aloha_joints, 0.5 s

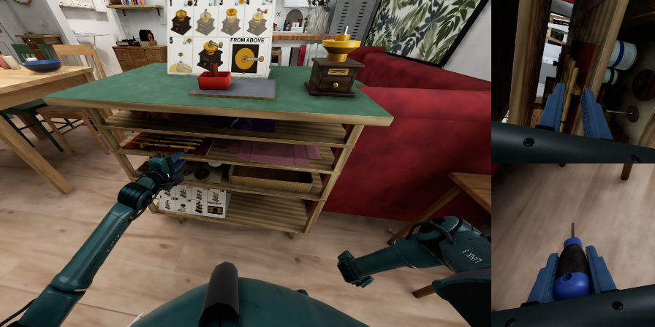R joints 48 44 -132 70 -159 55 -14, 310 -503 235, 23 -63 -74, -94 -34 -1, 33. L joints 18 29 -22 103 -159 26 -75, 612 177 635, 93 -35 -13, -13 2 -99, 22. Torso joints 71. Base. Head -6 40. Camera 114 -9 1009, 76 -8 -64, -11 -99 0
[0.316, 0.500, -0.387, 1.793, -2.784, 0.449, -1.314, 0.20, 0.835, 0.771, -2.298, 1.218, -2.782, 0.957, -0.250, 0.30, 0.071, 0.000, 0.000, 0.000, -0.107, 0.700]

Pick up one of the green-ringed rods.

[0.414, 0.387, -0.380, 1.617, -2.689, 0.424, -1.488, 0.20, 0.838, 0.774, -2.299, 1.224, -2.784, 0.961, -0.250, 0.00, 0.070, 0.000, 0.000, 0.000, -0.110, 0.699]
